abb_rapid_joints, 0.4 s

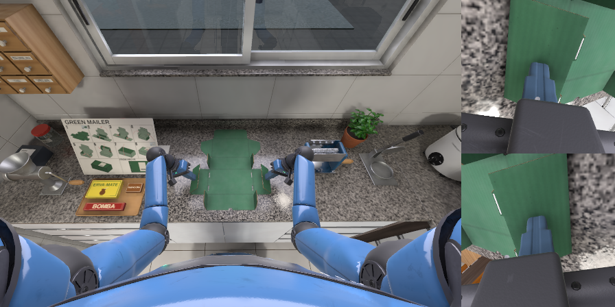R joints 12 12 83 31 -101 -7, 505 -191 55, 1 52 -86, -1 -86 -52, 0. L joints 11 13 82 31 -100 -6, 508 179 56, -1 -52 -85, 0 -85 52, 0. Torso joints 836. Base. Head -1 56. Camera 101 -1 850, 57 -1 -82, -1 -100 0
T_ROB_R: MoveAbsJ [12.1,12.4,83.0,30.9,-100.6,-7.2], vmax, fine, tool0;
T_ROB_R: g_MoveTo 0.0;
T_ROB_L: MoveAbsJ [10.5,12.9,82.5,31.3,-100.4,-6.5], vmax, fine, tool0;
T_ROB_L: g_MoveTo 0.0;
Set_torso [835.6];
Set_base [0.0,0.0,0.0];
Set_head [-0.8,55.5];

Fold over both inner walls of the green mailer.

T_ROB_R: MoveAbsJ [3.1,11.3,82.1,18.6,-94.1,-1.4], vmax, fine, tool0;
T_ROB_R: g_MoveTo 1.1;
T_ROB_L: MoveAbsJ [1.7,11.6,81.7,18.8,-93.9,-0.8], vmax, fine, tool0;
Set_base [-0.1,0.0,0.0];
